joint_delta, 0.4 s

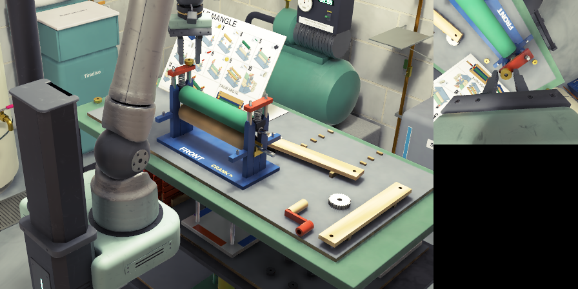R joints -5 16 30 99 -8 67 162, 449 240 241, -1 0 -100, -83 56 1, 33. Torso joints 526. Base. Camera -645 -963 904, 62 61 -50, 71 -70 2

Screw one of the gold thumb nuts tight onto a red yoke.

R573514593503467501041500 B500500500
